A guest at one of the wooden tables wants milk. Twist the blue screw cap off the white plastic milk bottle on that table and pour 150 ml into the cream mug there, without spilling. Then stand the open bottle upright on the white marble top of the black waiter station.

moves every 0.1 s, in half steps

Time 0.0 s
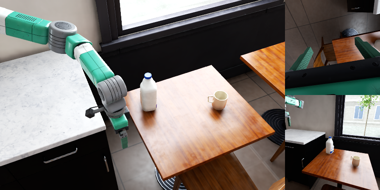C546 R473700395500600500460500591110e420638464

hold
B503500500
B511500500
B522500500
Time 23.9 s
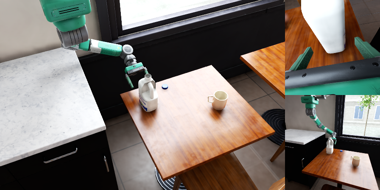C546 R490779543540547422411500454110e389716572

hold
Re502484513
hold
hold
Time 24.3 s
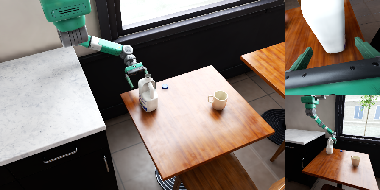C546 R490779543541547422411500454110e391711576

hold
R506506488496500498500
R513510478491500494500
R522514459484502492500
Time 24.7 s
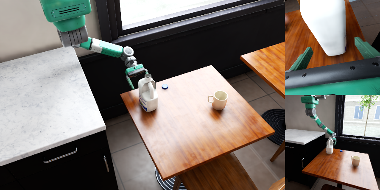C546 R492780540542543420411500454110e392714575

R527516450480502490500
R530516443480500490500
R529514441480500490500
R527512445481500492500
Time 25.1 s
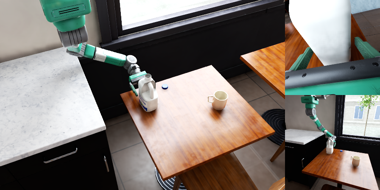C546 R498783528543527414411500455110e397724567

R528512447483500490500
R521510457487500492500
R515506469489500496500e517516482
R508504487
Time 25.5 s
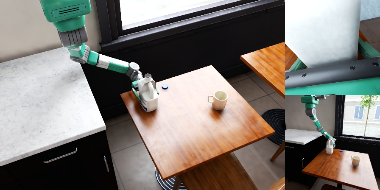C546 R502785520544518412411500455110e402730561

hold
hold
R498500501500500500460
R500500500500500500460
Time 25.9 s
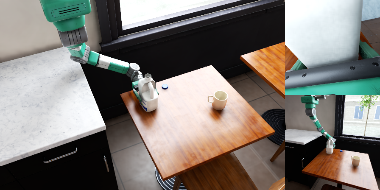C546 R502785520545517412411500455104e402730561

R500500500500500500460
R499500498500500500490
R499500498500500500490
R499500498500500500490
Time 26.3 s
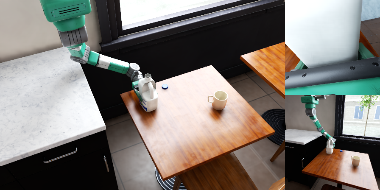C546 R502785520545517412411500455090e402731561

hold
hold
hold
hold
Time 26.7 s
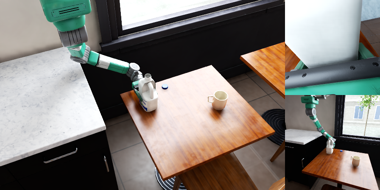C546 R502785520545517412411500455090e402731561

R500494500
R500486500
R500474500
R504460499
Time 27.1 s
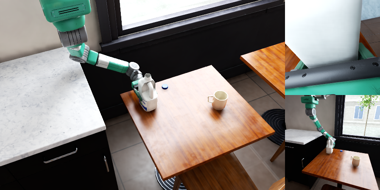C546 R502783520544519412411500455090e401730562

R516454495499498498500
R527448490499496498500
R543452481498492497500
R558464474498490497500
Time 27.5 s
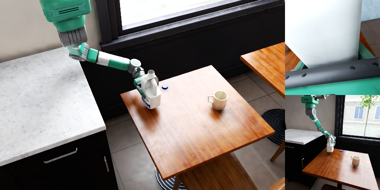C546 R508775517548519414413500451090e401728563

R575478467496488498500
R589484462497486500500
R595490460499482498500e553522478
R597492456499482498500e558522474
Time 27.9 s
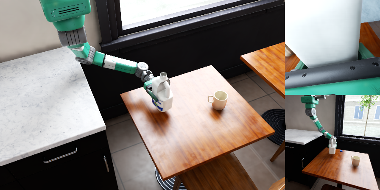C546 R526774509557519420418500442090e410732560

R597492456498482497500e560522470
R595492457499482498500e563520471
R595492460499482498500e563518468
R595490460499484498500e568514467
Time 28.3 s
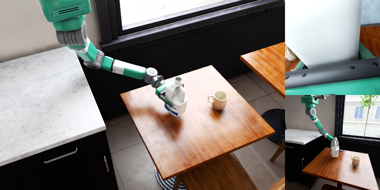C546 R542774502565519426425500434090e423736554

R593490458498484497500e567512466
R589490462500484497500e565508467
R575492467500486497500e555504469
R564492475499488498500e545502474
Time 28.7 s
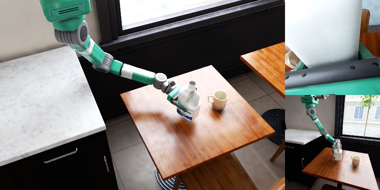C546 R561774493573518434433500426090e437737548

R545492484499490498500e533502481
R530492490e520500487
R515490496e511500494
Re503502498
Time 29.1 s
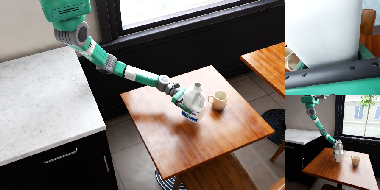C546 R566774490575519436435500424090e442737545

Re500502500
R504492502
hold
R507492500496498498500
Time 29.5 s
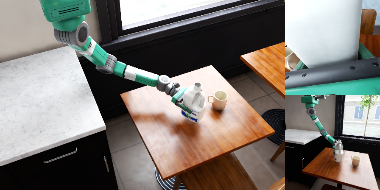C546 R566774491575518436435500424090e442737545

R515492496492498499500
R526494491490500503500
R536498485486500508500
R547500483482500513500
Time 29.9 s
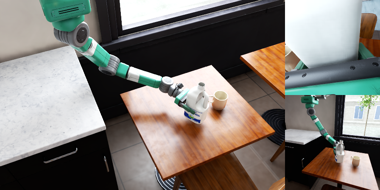C546 R570775489575516435436493424090e446737542

R554502479476500518500
R558502481474500522500
R555500487474500522500
R544496492472500523500
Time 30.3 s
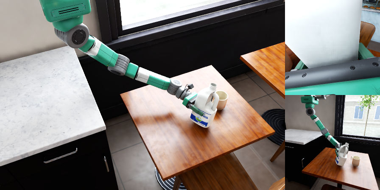C546 R581777485572516432438470427090e460733536

R532494499471500521500
R522492503471500521500e531488477
R515492506472500523500
R511492504472500523500
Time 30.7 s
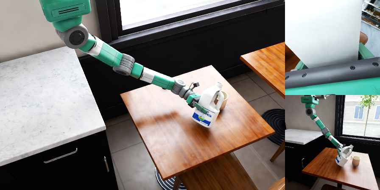C546 R585778485569514429447442438090e468729532

R507494502473500520500
R504494499471500521500e517498480
R501496494472500523500
R500498493472500523500
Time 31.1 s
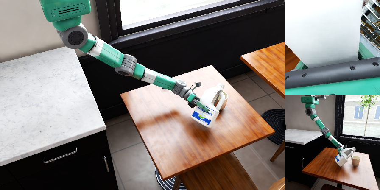C546 R584778485567511426459423452091e471728528

R500496493473500520500
R498494491476500518500
R500494490479500516500e501504484
R498496491484500512500e501506484
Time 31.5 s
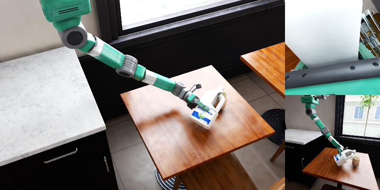C546 R583779484566508425470412464091e473727526

R501494494489500506500e501502492
R503490498494500502500
hold
hold
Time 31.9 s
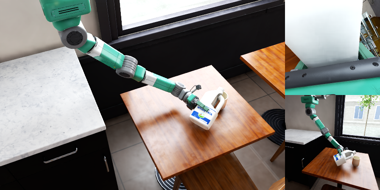C546 R583779483565506424474408469091e473727525

hold
R506492501
hold
hold
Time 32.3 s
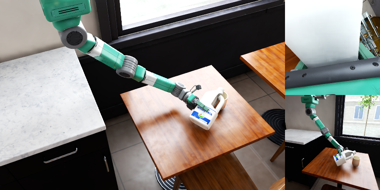C546 R583779483565506425474409469091e473727524

hold
hold
R507490500
R510488500
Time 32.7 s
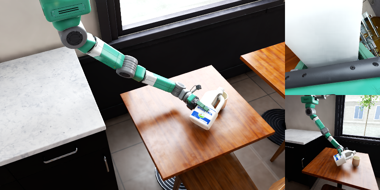C546 R583779483565506425474409469091e473727524

R511488502
hold
hold
hold
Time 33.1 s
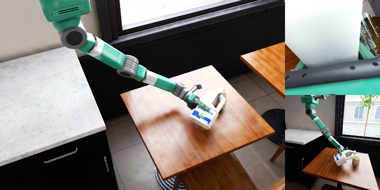C546 R584779483565506425474409469091e474726524

hold
hold
hold
hold
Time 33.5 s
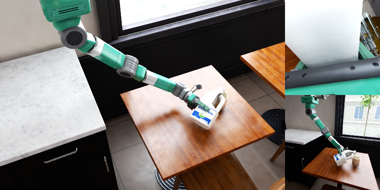C546 R584779483565506425474409469091e474726524

hold
hold
hold
hold
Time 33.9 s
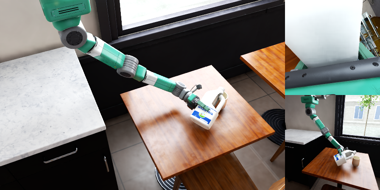C546 R584779483565506425474409469091e474726524

hold
hold
hold
hold
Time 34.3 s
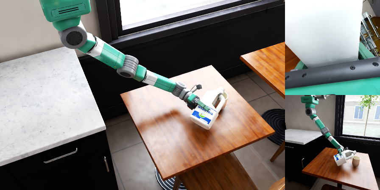C546 R584779483565506425474409469091e474726524

hold
hold
hold
hold
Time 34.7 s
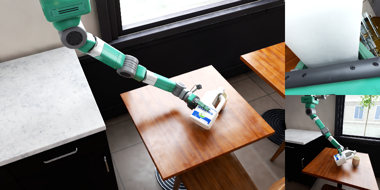C546 R584779483565506425474409469091e474726524

hold
hold
hold
hold
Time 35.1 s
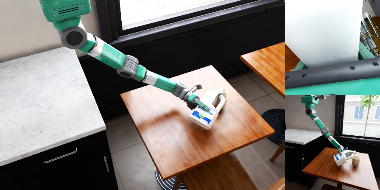C546 R584779483565506425474409469091e474726524

hold
hold
hold
hold
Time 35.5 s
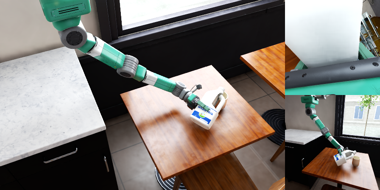C546 R584779483565506425474409469091e474726524

hold
hold
hold
hold
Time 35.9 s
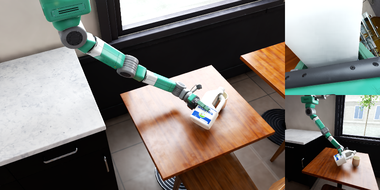C546 R584779483565506425474409469091e474726524

R501494494494500502500
R496496491489500508500
R493496490484502512500
R498492494484502512500
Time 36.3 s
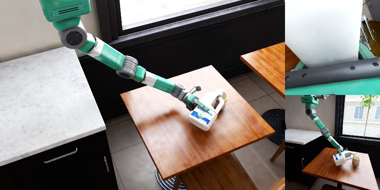C546 R582780482565505424479405476091e473727524

R505488496486500511500
R505486496486500511500
R503480498486500511500
R503474498486500508500
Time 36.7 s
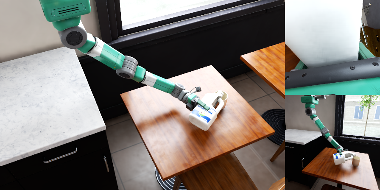C546 R581778481564503423489402486091e473727524

R504476499491500504500
hold
hold
hold
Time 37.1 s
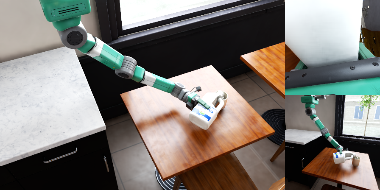C546 R581776481564502423492401491091e471728525

hold
hold
R504494499
hold
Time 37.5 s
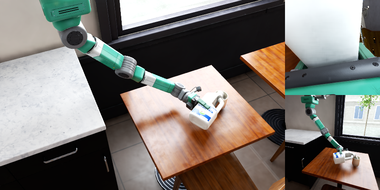C546 R581776481564502423492401490091e471728525

hold
hold
hold
hold
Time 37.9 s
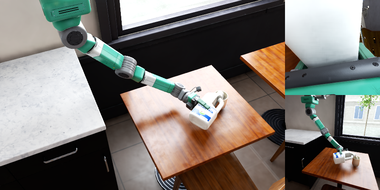C546 R581777481564502423492401490091e471728525

hold
hold
hold
hold
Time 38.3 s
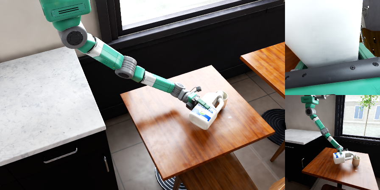C546 R581777481564502423492401490091e471728525

hold
hold
hold
hold
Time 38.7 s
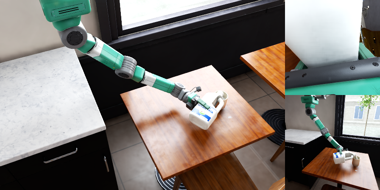C546 R581777481564502423492401490091e471728525

R507502502512500486500
R508512504523500478500
R511508504530500473500
R512498506528500474500
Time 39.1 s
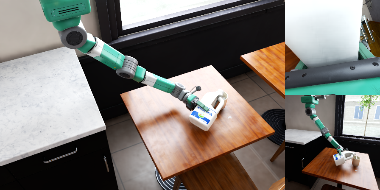C546 R582779482564506424478406474091e473727524

R516492511527500475500
R514492512523500478500
R512492509514500485500
hold
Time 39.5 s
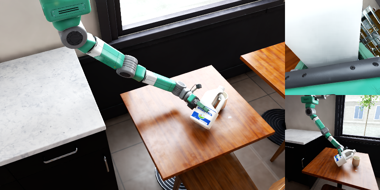C546 R584780484565509425467414461091e473727525

hold
R504492499
hold
hold
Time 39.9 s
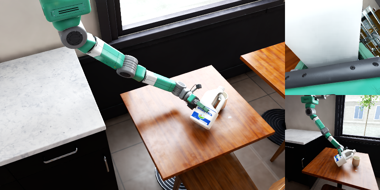C546 R584780484565509425467414461091e473727524

R504492499497500500500
hold
hold
hold
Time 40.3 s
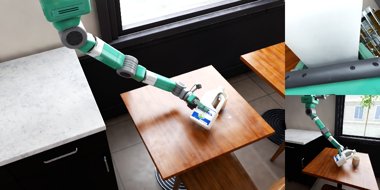C546 R584780484565509425467414462091e473727524

hold
hold
hold
hold
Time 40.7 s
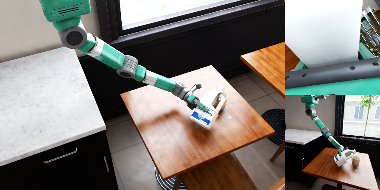C546 R584780484565509425467414462091e473727524

hold
hold
hold
hold
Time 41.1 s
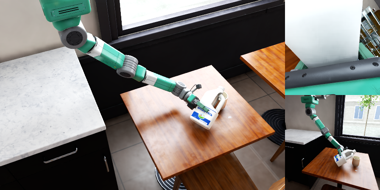C546 R584780484565509425467414462091e473727524

hold
R504492499502500496500
R503490498507502492500
R500490493510502487500
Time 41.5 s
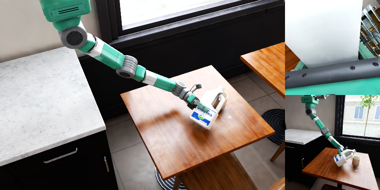C546 R583779483565510425464416459091e473727525

R498488491515504484500
R496488485519506478500
R496486485524508475500
R496486485524506475500
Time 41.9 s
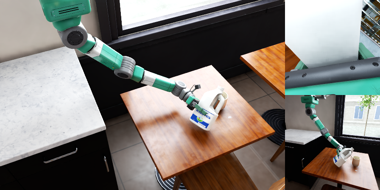C546 R582779480563512424451430448091e470729526

R495486486524506475500
R495488484523508473500
R495488484523508473500
R498488484523508473500
